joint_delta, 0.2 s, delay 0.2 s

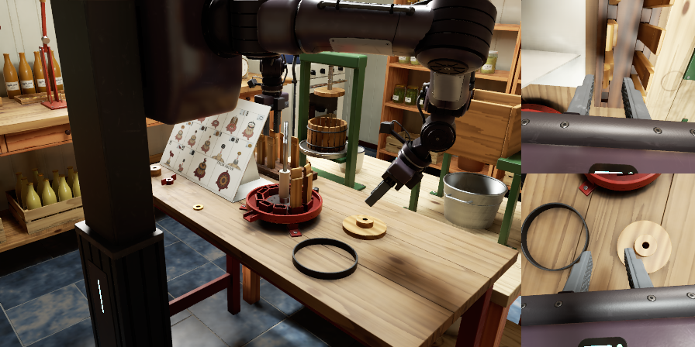R joints 93 77 -122 100 -57 30 8, 371 -312 131, -15 54 -83, 97 26 0, 39. L joints 96 29 -116 81 -68 9 48, 545 170 155, 0 0 -100, 100 -8 0, 34. Torso joints 822. Base. Camera -487 -757 564, 67 64 -38, 69 -73 1

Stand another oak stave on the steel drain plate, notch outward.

R498498499498502500500500 L468481477468538493500500 T501 B500500500
